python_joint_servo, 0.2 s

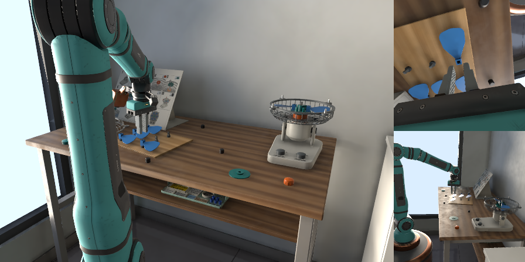R joints -7 -8 121 3 66 -56, 548 74 82, 3 5 -100, -88 48 0, 18. Base. Camera -497 -293 441, 94 14 -32, 14 -99 0
arm.servo_j([-0.128, -0.145, 2.108, 0.054, 1.143, -0.970])
arm.gripper.move(0.018)
base.move(0.000, 0.000, 0.000)

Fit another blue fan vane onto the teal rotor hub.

arm.servo_j([-0.125, -0.144, 2.110, 0.054, 1.141, -0.972])
